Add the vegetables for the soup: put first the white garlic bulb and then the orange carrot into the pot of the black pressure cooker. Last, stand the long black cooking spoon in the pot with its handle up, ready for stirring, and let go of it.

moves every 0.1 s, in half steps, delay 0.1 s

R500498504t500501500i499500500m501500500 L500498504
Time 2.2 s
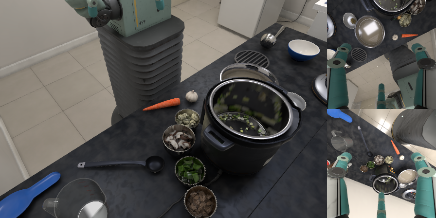C549 R477549374500600500575500566142t500418647i571541647m429541647e421523403 L561560425500600500425500434142t500582647i571459647m429459647e559528490

R481506506495496497500t500509500i492496500m508496500 L510498515
R452520508489492492500t500512500i490494500m510494500 L528498529
R418536513481486485500t500511500i491494500m509494500 L549498549
R391548516475480480500t500508499i491495499m509495499 L563498564
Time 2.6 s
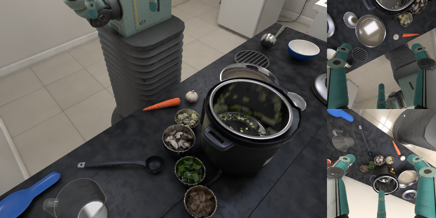C549 R474552375502600497573501568127t500428647i562536647m438536647e417525402 L564560427500600500425500434142t500582647i571459647m429459647e560527492

R374558518471476478500t500506500i491495500m509495500 L572498573
R369566520469474477500t500505500i491495500m509495500e335624486 L579498577
R373574520469474477500t500506500i490494500m510494500e345644492 L577500571
R378582520472472476500t500507500i490494500m510494500 L570500565
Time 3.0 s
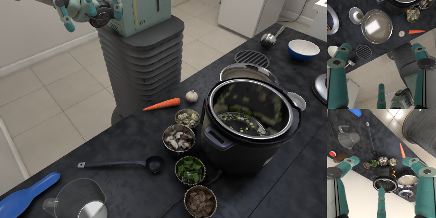C549 R454561377516597482564503577106t500436647i552530647m448530647e390540398 L575560438500600500425500434142t500582647i571459647m429459647e567527502

R388592522475470475500t500508500i490494500m510494500 L551500548
R401604524480468473500t500508500i496498500m504498500 L530498530
R426618528486464472500t500508500i496498500m504498500
R455630528494462474500t500508500
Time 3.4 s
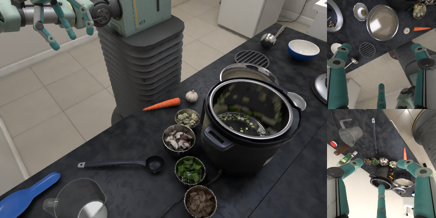C549 R436576379534590473551506586085t500446647i542524647m458525647e368568398 L583560445500600500425500434142t500582647i571459647m429459647e571528509

R493634530502462476500t500499500i495497499m505497499
R527632530510462478500t500513498i479488495m521488495 L503500504
R557624533515464481500t500504499i496497499m504497499
R578614533517466484500t500517497i487492497m513492497
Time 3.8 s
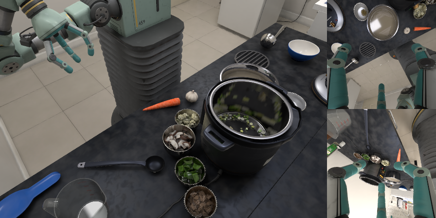C549 R435598384551584483532500595061t500455646i530518645m470518645e365602398 L584560445500600500425500434142t500582647i571459647m429459647e571528509

R593606534520470488500t500497501i511506502m489506502
R603598533521472491500e532560492
R609590534519474494500e535538482
R615582535517476498500e544520469
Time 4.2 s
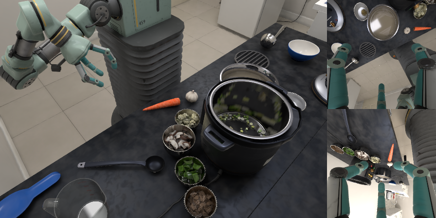C549 R451616389558581501515488598070t500456647i537521646m463521646e370619397 L584560445500600500425500434142t500582647i571459647m429459647e571528509

R617576536513480500500e567524456 L500498504
R617568536510482503500e590534446
R617564536506482506500e613538443
R622560539503482511500e633536438
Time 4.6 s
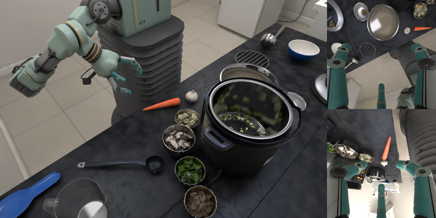C549 R469628395557581515504480598075t500454647i540523646m461523646e379623391 L584560445500600500425500434142t500582647i571459647m429459647e571528509

R628558542500482516500e650524438
R630554545496482520500
R630550550489482524500
R631546552484482530500
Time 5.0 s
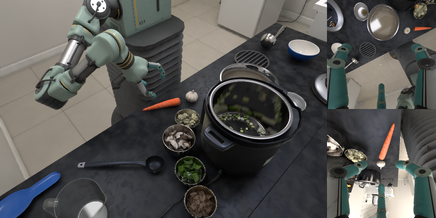C549 R492640402545587521494480598075t500454647i540523646m460523646e409628379 L584560445500600500425500434142t500582647i571459647m429459647e571528509

R629540556479484534500
R623536558477484538500
R616530558474484540500
R608526556473484542500e693418509
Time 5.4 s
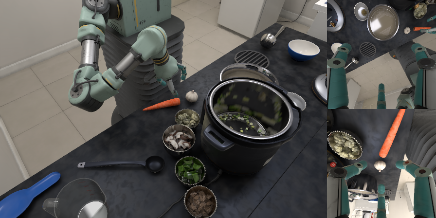C549 R510646409528595516489487598075t500454647i540523646m460523646e433625375 L584560445500600500425500434142t500582647i571459647m429459647e571528509

R597522552472484539500e676412522
R583518545476486537500e651416532
R561514535480490528500e614432532
R536506522e569460524
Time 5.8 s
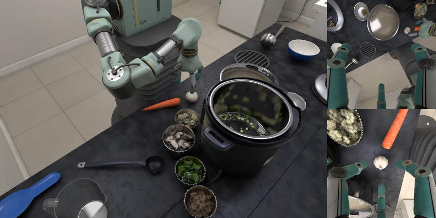C549 R525650417505600503482498598075t500454647i540523646m460523646e463612377 L584560445500600500425500434142t500582647i571459647m429459647e571528509

hold
hold
hold
R498498499500500500500
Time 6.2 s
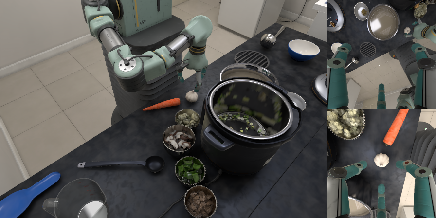C549 R528651419500600500480500598075t500454647i540523646m460523646e472606380 L584560445500600500425500434142t500582647i571459647m429459647e571528509

hold
hold
hold
hold
R496496503 L495496502
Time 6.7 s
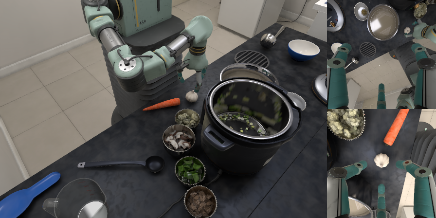C549 R528651419500600500480500598075t500454647i540523646m460523646e472606380 L584560445500600500425500434142t500582647i571459647m429459647e571528509

hold
L494496503
hold
hold
hold
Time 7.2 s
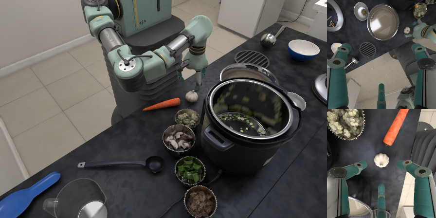C549 R528651419500600500480500598075t500454647i540523646m460523646e472606380 L584560445500600500425500434142t500582647i571459647m429459647e571527510

R497522501
R497550501
R497584501
R497604501 L497498501
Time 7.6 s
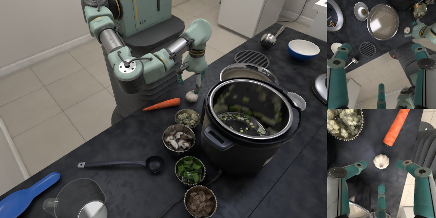C549 R528655419500600500480500598075t500454647i540523646m460523646e471608380 L584560445500600500425500434142t500582647i571459647m429459647e571527510

R497598501e486552506
R497578501
R497546501
hold
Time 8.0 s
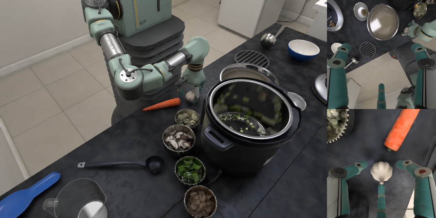C549 R528670419500600500480500598075t500454647i540523646m460523646e469617382 L584560445500600500425500434142t500582647i571459647m429459647e571527510

hold
R499500502
hold
hold
Rt500505500i496498500m504498500
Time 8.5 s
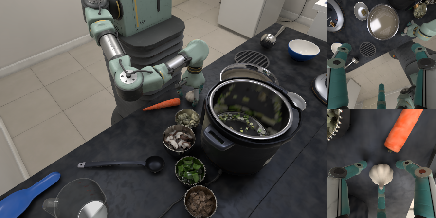C549 R528672419500600500480500598075t500454647i540523646m460523646e469619382 L584560445500600500425500434142t500582647i571459647m429459647e571527510

hold
Rt500505500i496498500m504498500
Rt500505500i496498500m504498500
Rt500505500i496498500m504498500
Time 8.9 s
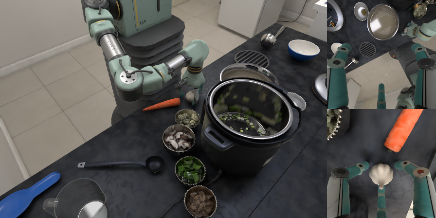C549 R528672419500600500480500598066t500459647i536521646m464521646e469619382 L584560445500600500425500434142t500582647i571459647m429459647e571527509

Rt500505500i496498500m504498500
Rt500505500i496498500m504498500
Rt500505500i496497500m504497500
Rt500505500i496497500m504497500
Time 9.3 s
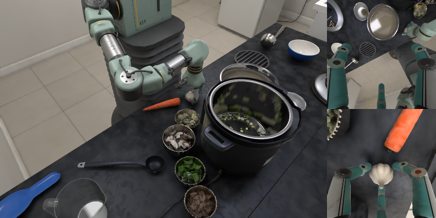C549 R528672419500600500480500598056t500466647i532518646m468519646e469619382 L584560445500600500425500434142t500582647i571459647m429459647e571527509

Rt500501500i496498500m499500500
Rt500502500i499500500m501499500
Rt500509497i491495497m510494497
Rt500516495i483490494m519489493
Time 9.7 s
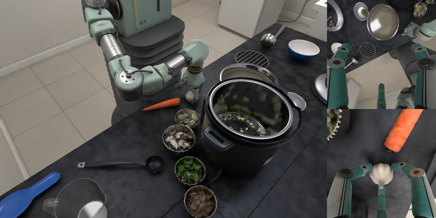C549 R528672419500600500480500598053t500467647i529517647m468518647e469619382 L584560445500600500425500434142t500582647i571459647m429459647e571527509

Rt500519493i478487490m524486490
hold
hold
R497478501i480488491
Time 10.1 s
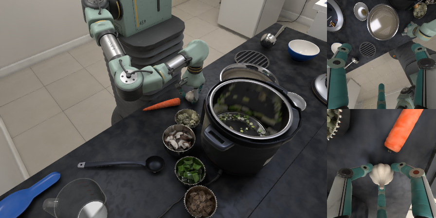C549 R528672419500600500480500598049t500469646i528516646m470518646e469619382 L584560445500600500425500434142t500582647i571459647m429459647e571527509

R498456499
R499420497
R499392497500496500500
R499370497498484499500
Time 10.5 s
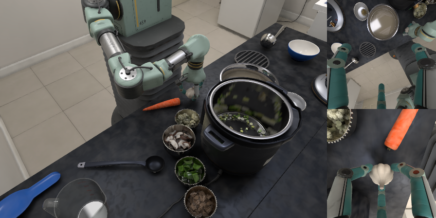C549 R528663418500600500480500598049t500469646i528516646m470518646e470612380 L584560445500600500425500434142t500582647i571459647m429459647e571527510

R500358496498472499500
R503354490496462498500
R505356482496458500500
R511358472496456500500
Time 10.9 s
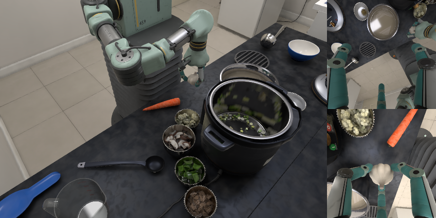C549 R529643417501600498466502594049t500469646i528516646m470518646e471599379 L584560445500600500425500434142t500582647i571459647m429459647e571527510

R514360462496456500500
R519366449496456498500e486392509
R522374434496458498500e484400512
R529388418496458498500e487412516
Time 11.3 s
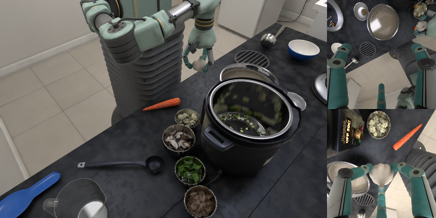C549 R531621410502600496444504583049t500469646i528516646m470518646e470579380 L584560445500600500425500434142t500582647i571459647m429459647e571527510

R533402404496458498500
R540422392495456497500
R544440381495456497500
R545460374495456497500
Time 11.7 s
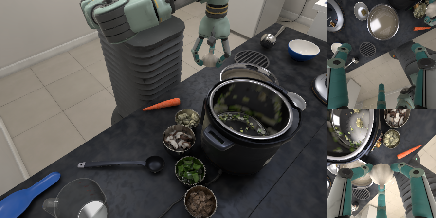C549 R537606395504600496426506567049t500469646i528516646m470518646e468565382 L584560445500600500425500434142t500582647i571459647m429459647e571528510

R547476371495456497500
R546492373493456496500
R545502374492458498500
R538508391494464499500
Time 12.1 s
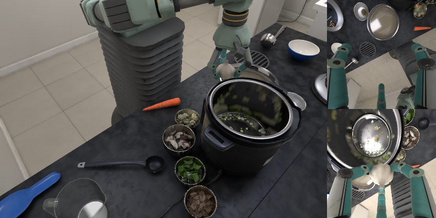C549 R545603374506600495412508547049t500469646i528516646m470518646e473560387 L584560445500600500425500434142t500582647i571459647m429459647e571527510

R531512410494470499500
R521510441495480497500
R510506469496488498500
hold
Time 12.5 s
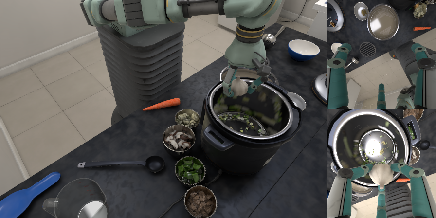C549 R551604360507600494406509533049t500469646i528516646m470518646e483562393 L584560445500600500425500434142t500582647i571459647m429459647e571527510

hold
hold
hold
R498518504502500501500
R498540504503500504500
